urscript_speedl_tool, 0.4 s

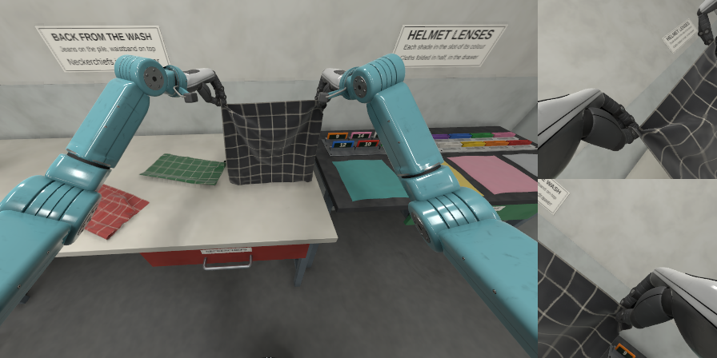R 153 205 573, -13 85 52, -8 -53 84, 0, tips 15 41 125, 22 48 125, 5 48 126. L -148 206 573, 28 85 45, -32 52 -79, 0, tips 18 -45 122, 24 -54 126, 7 -44 123. Base. Head 0 42. Camera 1368, 0 67 74, 100 0 0

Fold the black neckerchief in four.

speedl(in_tool([0.001, -0.026, 0.011, 0.05, -0.01, 0.00]), a=5) # right
rq_move(255) # right
set_thumb([0.000, 0.000, 0.000]) # right
set_index([0.000, 0.000, 0.000]) # right
set_middle([0.000, 0.000, 0.000]) # right
speedl(in_tool([0.006, 0.026, 0.009, -0.06, 0.00, 0.02]), a=5) # left
rq_move(255) # left
set_thumb([0.000, 0.000, 0.000]) # left
set_index([0.000, 0.000, 0.000]) # left
set_middle([0.000, 0.000, 0.000]) # left
set_base([0.000, 0.000, 0.000])
set_head([0.00, 0.00])
